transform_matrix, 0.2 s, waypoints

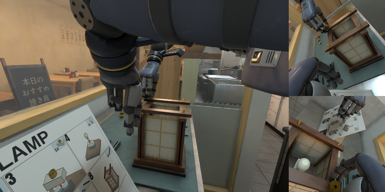R 485 -69 236, 0 0 -100, 42 91 0, 30, tips 15 24 124, 24 69 126, 7 69 125, -10 41 65, -22 39 58. L 521 230 244, 0 0 -100, 0 100 0, 20, tips 15 -29 124, 24 -65 125, 6 -64 125, -10 -40 66, -21 -39 60. Base. Camera 482 520 380, 4 -97 -24, -100 -5 2
right matrix: -0.909 0.416 0.003 0.485 0.416 0.909 -0.004 -0.069 -0.004 -0.002 -1.000 0.236; gripper: 0.030; thumb: 0.015 0.024 0.124; index: 0.024 0.069 0.126; middle: 0.007 0.069 0.125; ring: -0.010 0.041 0.065; little: -0.022 0.039 0.058
left matrix: -1.000 0.003 -0.001 0.521 0.003 1.000 -0.001 0.230 0.001 -0.001 -1.000 0.244; gripper: 0.020; thumb: 0.015 -0.029 0.124; index: 0.024 -0.065 0.125; middle: 0.006 -0.064 0.125; ring: -0.010 -0.040 0.066; little: -0.021 -0.039 0.060
base: 0.000 0.000 0.000

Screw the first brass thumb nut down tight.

right matrix: -0.980 0.201 0.004 0.485 0.201 0.980 -0.003 -0.069 -0.004 -0.002 -1.000 0.236; index: 0.024 0.070 0.126; middle: 0.007 0.070 0.125; little: -0.021 0.039 0.059
left thumb: 0.015 -0.029 0.125; index: 0.023 -0.064 0.126; ring: -0.010 -0.040 0.065; little: -0.021 -0.039 0.059
